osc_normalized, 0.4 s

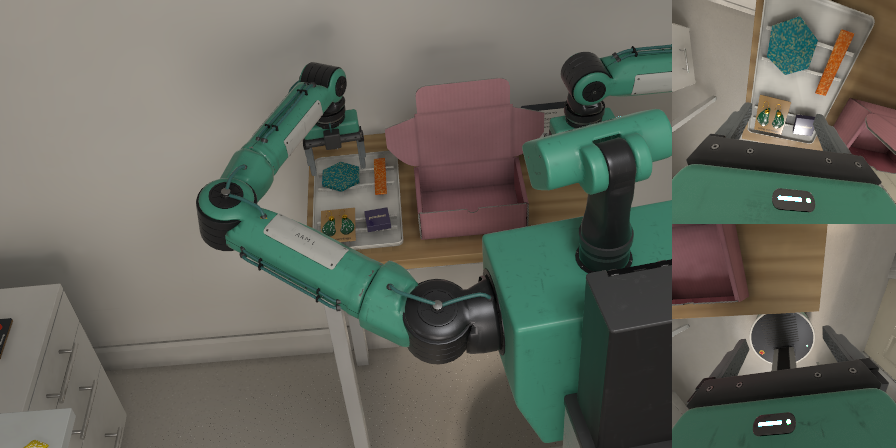R 415 -87 182, 0 0 -100, 0 -100 0, 110. L 632 354 122, -1 0 -100, -5 -100 0, 92. Base. Camera -843 372 1347, 73 0 -69, -12 -98 -13

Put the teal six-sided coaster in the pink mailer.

[-0.001, -0.001, 0.000, 0.000, 0.000, 0.000, -1.00, 0.460, -0.024, -0.345, 0.010, -0.006, -0.091, -0.67, 0.000, 0.000, 0.000]
